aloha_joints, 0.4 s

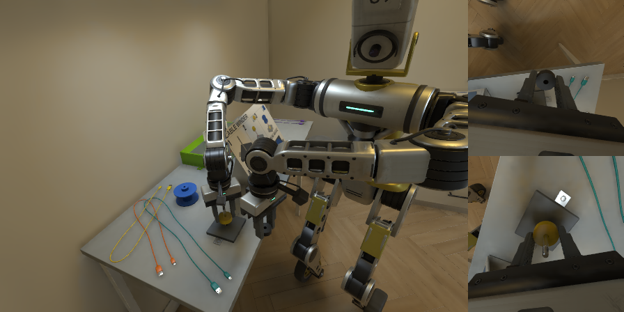R joints 105 38 -126 91 -78 64 -19, 482 -217 55, 0 0 -100, 91 -41 0, 42. L joints 94 2 -96 67 -84 86 155, 490 -40 133, 0 0 -100, 100 1 0, 32. Torso joints 382. Base. Camera 794 231 575, -56 -67 -49, -73 68 -10
[1.647, 0.030, -1.674, 1.162, -1.461, 1.506, 2.704, 0.29, 1.827, 0.665, -2.192, 1.595, -1.360, 1.116, -0.333, 0.39, 0.382, 0.000, 0.000, 0.000]

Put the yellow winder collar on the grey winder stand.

[1.647, 0.030, -1.674, 1.160, -1.461, 1.506, 2.703, 0.20, 1.742, 0.665, -2.157, 1.569, -1.420, 1.095, -0.322, 0.30, 0.383, 0.000, 0.000, 0.000]
